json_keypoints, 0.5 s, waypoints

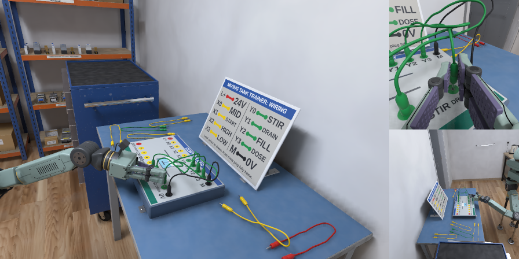R 705 -167 98, 57 -81 -15, -81 -58 4, 11. Base. Camera 302 -663 560, 67 61 -43, 69 -72 6
{"arm": {"points": [636.9, -69.7, 115.9, 717.6, -157.9, 97.3, 692.6, -175.7, 98.6]}, "base": [0.0, 0.0, 0.000]}

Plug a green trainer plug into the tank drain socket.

{"arm": {"points": [636.9, -69.7, 107.4, 713.3, -160.9, 88.9, 697.0, -172.5, 89.7]}}
